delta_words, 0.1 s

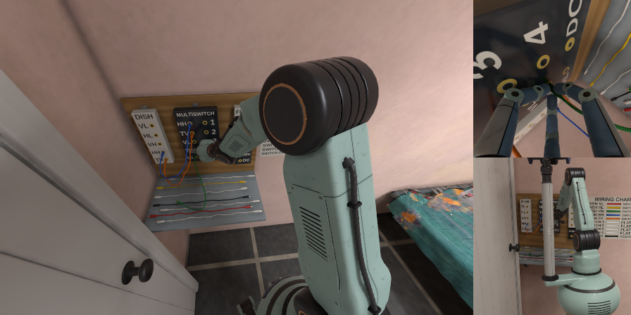R -179 475 544, -60 53 59, -39 45 -80, 10, tips 0 -13 146, 12 5 146, -11 6 146. Base. Head -25 43. Camera 1544, 0 69 73, 100 0 0

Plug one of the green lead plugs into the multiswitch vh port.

R right 0 open 3t500500501i501503501m500501501
